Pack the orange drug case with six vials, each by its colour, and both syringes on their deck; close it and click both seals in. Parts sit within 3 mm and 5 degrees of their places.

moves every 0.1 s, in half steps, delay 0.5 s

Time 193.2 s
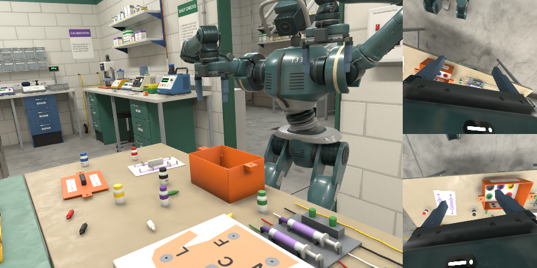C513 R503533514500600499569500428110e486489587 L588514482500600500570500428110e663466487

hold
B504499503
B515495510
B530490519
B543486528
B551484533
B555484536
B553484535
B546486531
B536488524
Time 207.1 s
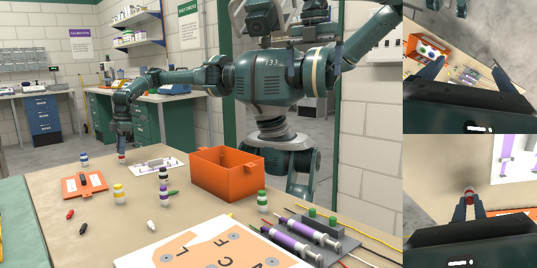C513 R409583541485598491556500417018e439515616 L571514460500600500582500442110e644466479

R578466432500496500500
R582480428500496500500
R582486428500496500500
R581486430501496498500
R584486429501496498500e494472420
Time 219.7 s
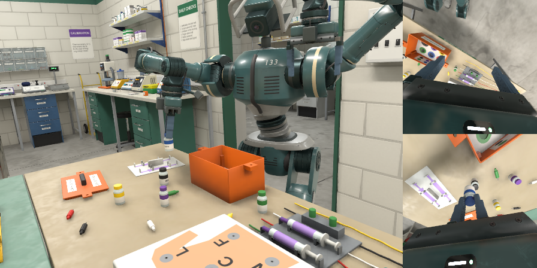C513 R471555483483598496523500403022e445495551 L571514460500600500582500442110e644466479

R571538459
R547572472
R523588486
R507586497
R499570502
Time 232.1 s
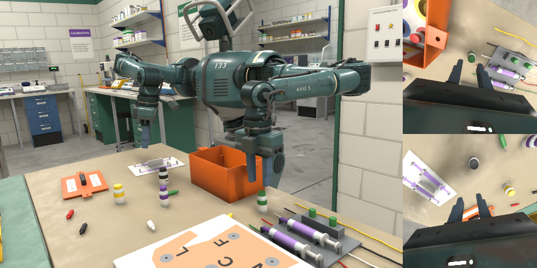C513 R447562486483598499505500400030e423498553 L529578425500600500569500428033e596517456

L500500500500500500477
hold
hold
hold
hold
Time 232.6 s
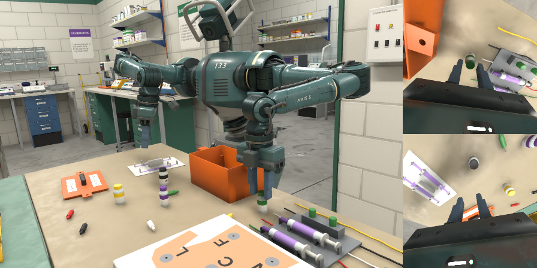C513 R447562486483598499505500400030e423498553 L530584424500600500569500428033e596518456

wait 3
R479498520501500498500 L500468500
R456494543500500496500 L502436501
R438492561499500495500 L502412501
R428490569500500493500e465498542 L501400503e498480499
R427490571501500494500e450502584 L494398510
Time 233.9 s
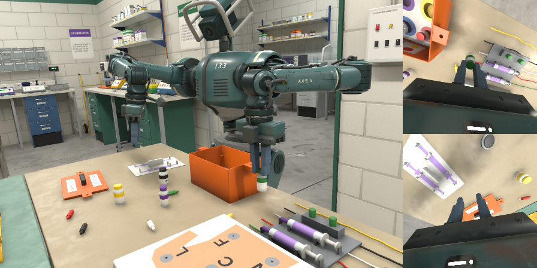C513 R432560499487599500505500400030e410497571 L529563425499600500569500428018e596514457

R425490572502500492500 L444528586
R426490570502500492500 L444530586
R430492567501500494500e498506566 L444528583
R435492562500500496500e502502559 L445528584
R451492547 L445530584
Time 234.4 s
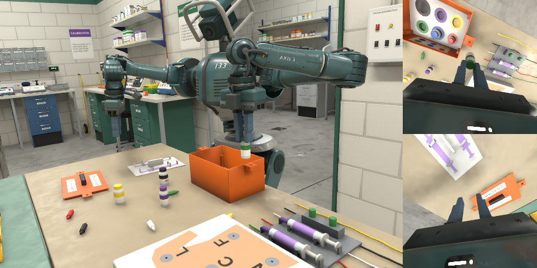C513 R414558517493600499505499400030e402499591 L520551439500600500569500428018e591511454

R466496533501500498500 L448534579502498501500
R481498517 L463548555
L481562528
L492560509
L497544501
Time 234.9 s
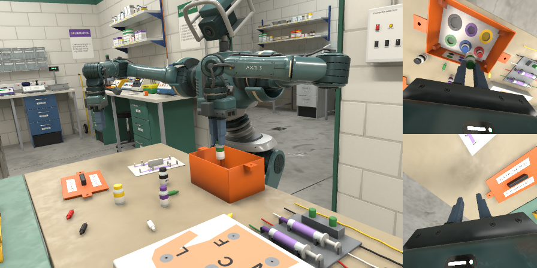C513 R394555536499600500505500400030e401501611 L504559462500600500569500428018e577511448

L501524498
R500500500
hold
L500500500
hold
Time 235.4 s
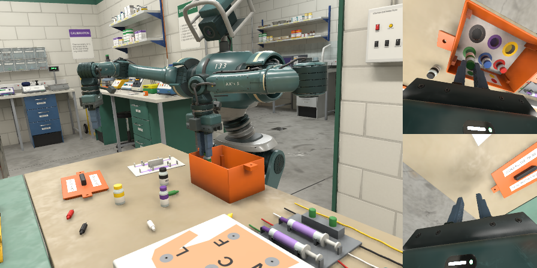C513 R390555541500600500506500400030e401502615 L495574475500600500570500428018e564516446

L499504502
L499508502
L499512502
L499512502
L499510502
L500510500
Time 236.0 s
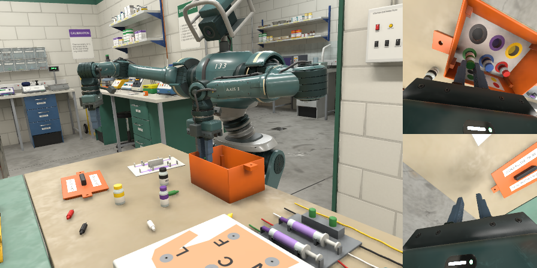C513 R390555541500600500505500400030e401502615 L495576475500600500570500428018e564517446

L500512500
L500516500
L500512500
L500510500
L500508500
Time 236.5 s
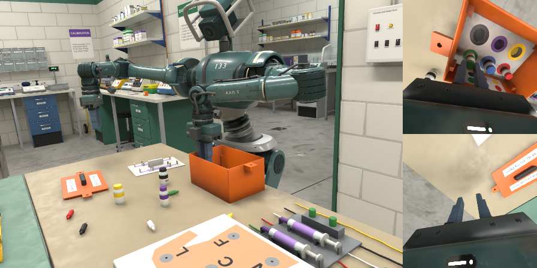C513 R390555541500600500505500400030e401502615 L495578475500600500570500428018e563518446

hold
hold
L500500500500500500510
L500500500500500500509
hold
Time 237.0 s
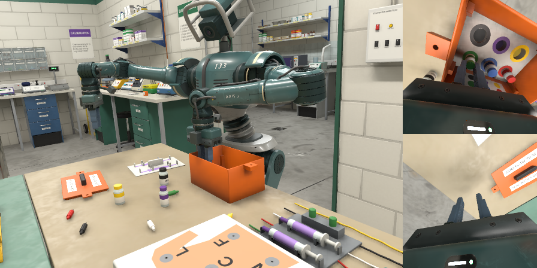C513 R390555541500600500505500400030e401502615 L495582475500600500570500428018e563519446

hold
hold
L500482500
L500452500e501474498
Re500498500 L498424499e500462500
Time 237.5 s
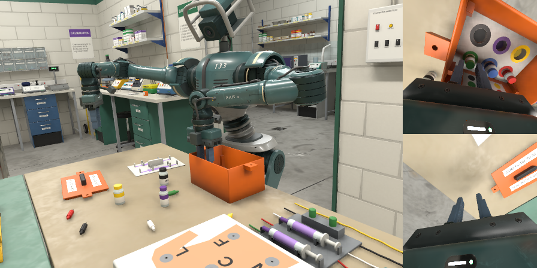C513 R390555541500600500505500400030e401502615 L495582475500600500570500428027e563520446

L495410497500500500509e497462501
L474416489e477466500
L442432480e449470500
L420466471e429480502
L408498466
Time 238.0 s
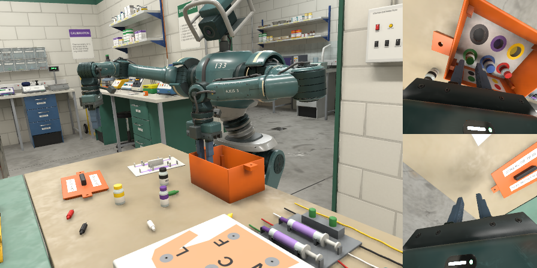C513 R390555541500600500505500400030e401502615 L495573475500600500570500428027e563515446

L407520465
L405530464
L405532464
L404532466
L405532464
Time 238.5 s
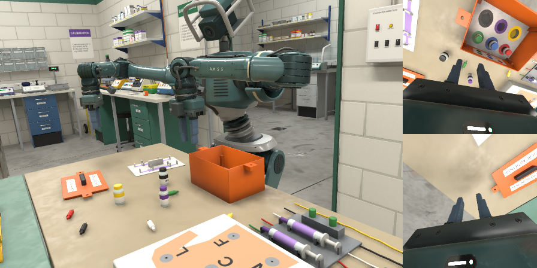C513 R389555541500600500505500400030e401502615 L481558470500600501570500428036e554509446

L405534464499502502500e417512534
L407532465e417508541
L412528468
L428524473
L448520478
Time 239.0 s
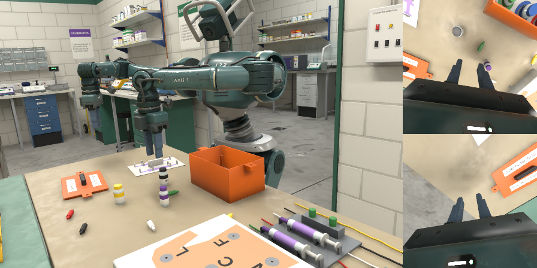C513 R390555541500600500505500400030e401502615 L456566460500600501570500428036e532512449

L469512486
L487506495
hold
hold
hold
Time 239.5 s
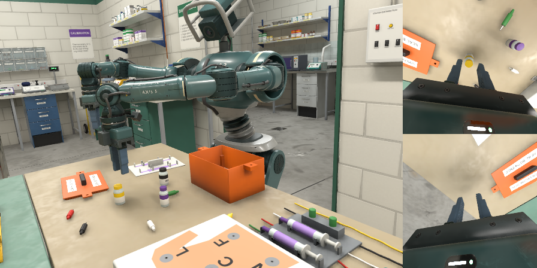C513 R389555541500600500505500400030e401502615 L433573451500600501569500428036e506516463

hold
L502522492
L505542487
L504546489
L501536494
L500522500
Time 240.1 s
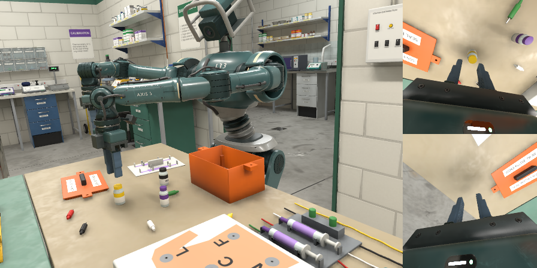C513 R390555541500600500505500400030e401502615 L431574451500600500569500428036e505516465

hold
L500500500
L500498500500500500477
hold
hold
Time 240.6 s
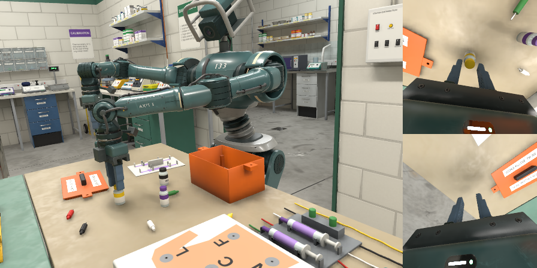C513 R390555541500600500505500400030e401502615 L432584449500600500569500428036e505522465

L500500500
hold
hold
hold
hold
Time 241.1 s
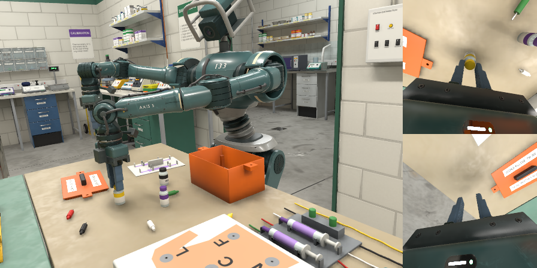C513 R390555541500600500505500400030e401502615 L432584449500600500569500428023e505522465

L504470500
L515438502
Re500498500 L542428504e549456461
L572436508
L593452511
L602464512501498498500
L607468512
L607468512
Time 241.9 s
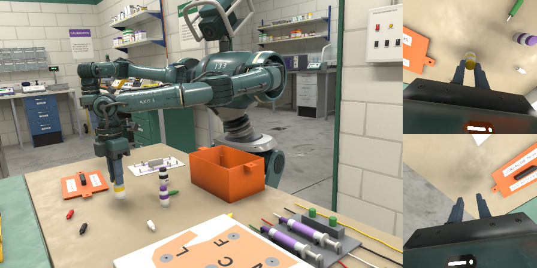C513 R389555541500600500505500400030e401502615 L433577449500600500569500428022e507518463

L607470512e602482477
L605470511
L607470512501498498500
L605470511
L605470511
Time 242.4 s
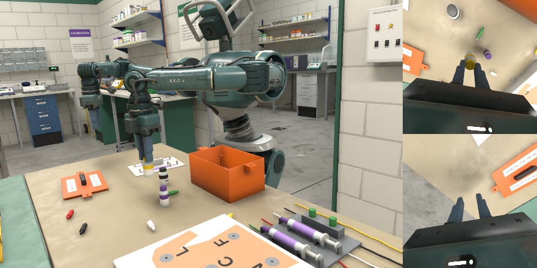C513 R390555541500600500505500400030e401502615 L457564452499600500569500428022e532511449

L605468511
L607470512
L607474512
L604492513
L596518511501498498500
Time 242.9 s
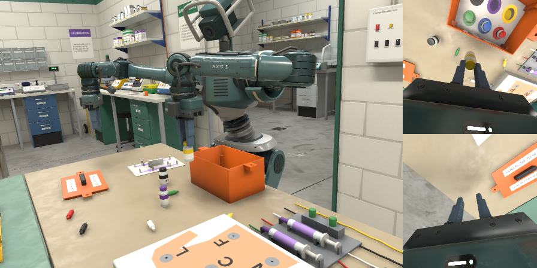C513 R390555541500600500505500400030e401502615 L488554456499600500570500429022e565508446

L566556507
L530588504
L508598502
L500586500
L500568500
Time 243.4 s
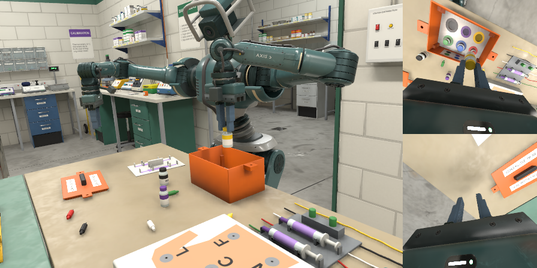C513 R390555541500600500505500400030e401502615 L517549459499600500570500429022e592512454

L500550500
L500526500
hold
hold
hold
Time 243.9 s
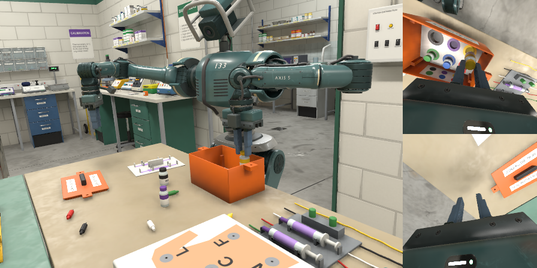C513 R390555541500600500505500400030e401502615 L523571460500600500571500429022e597517457

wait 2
L498504499
L498510499
L498512499
L500512500
L499510502
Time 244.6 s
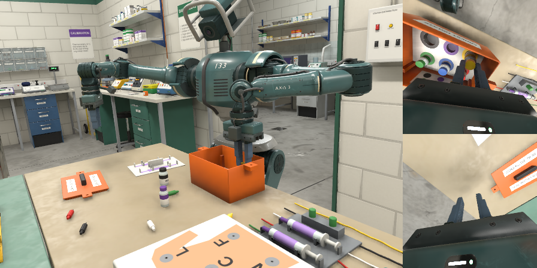C513 R390555541500600500505500400030e401502615 L523576460500600500571500429022e598517457

L499510502
L500512500
L500512500
L500510500
L500506500
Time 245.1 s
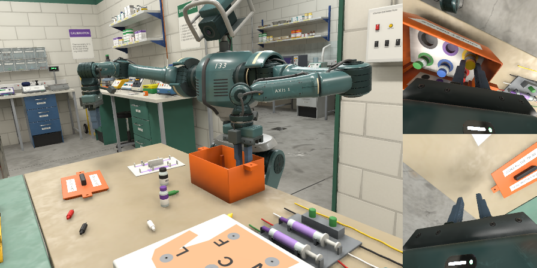C513 R390555541500600500505500400030e401502615 L523579460500600500571500429022e597518457

hold
hold
L500500500502500501510
L500500500502500501508
hold
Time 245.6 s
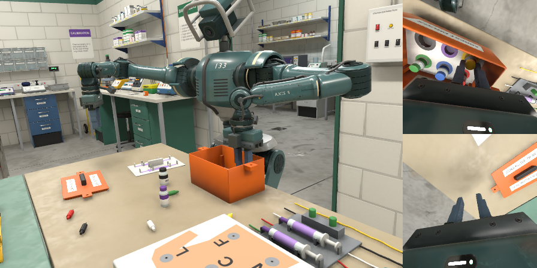C513 R390555541500600500505500400030e401502615 L523582460500600500571499429022e597518457

hold
L500498500
L498476499
L497448498498500499503
Re500500500 L481430493e481480489
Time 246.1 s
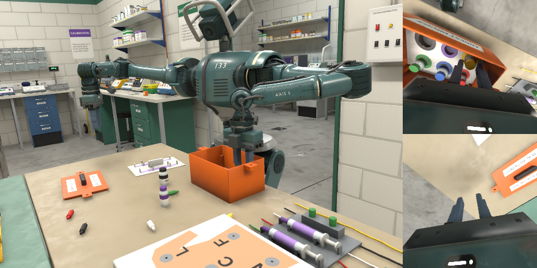C513 R390555541500600500505500400030e401502615 L523582460500600500571500429030e597518457

L459424487e456474476
L431440480500502500500
L411468473
L402488469
L401498471
L401502471
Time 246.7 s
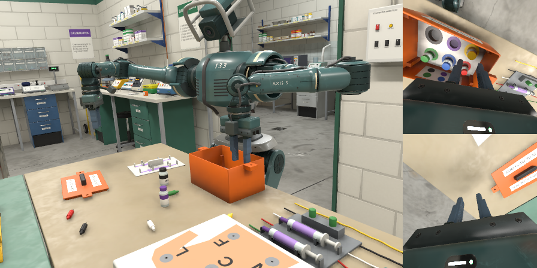C513 R390555541500600500505500400030e401502615 L518568458500600500571500429033e593515454

L399502470499502502500e402494488
L399502470e403490495
L400504468e401496502
L410518472e413506506
L426538477500502500500e429514509
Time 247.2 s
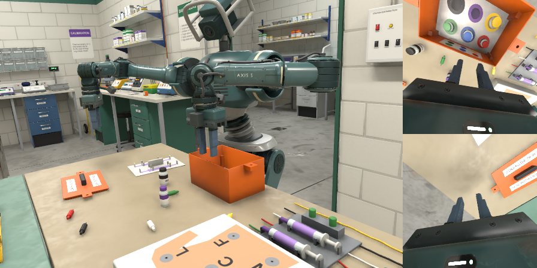C513 R390555541500600500505500400030e401502615 L492564451500600500570500429033e566512446

L452548483
L477546491
L495530497
L501512498499500502500
hold
